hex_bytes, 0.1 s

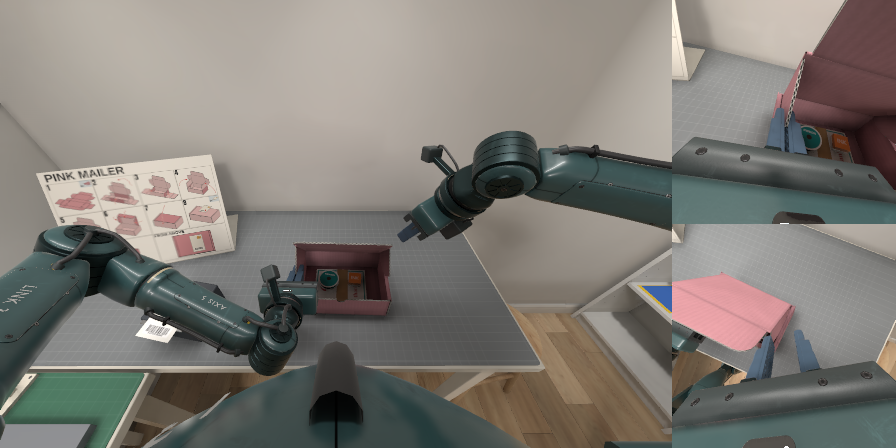R 150 312 324, -23 89 39, 82 -5 58, 29. L -90 445 326, 3 35 94, 100 -1 -3, 2. Base. Head 0 42. Camera 1407, 0 67 74, 100 0 0

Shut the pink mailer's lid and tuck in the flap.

88C8198228767CE731B73800800800800800800FFF800800800800800
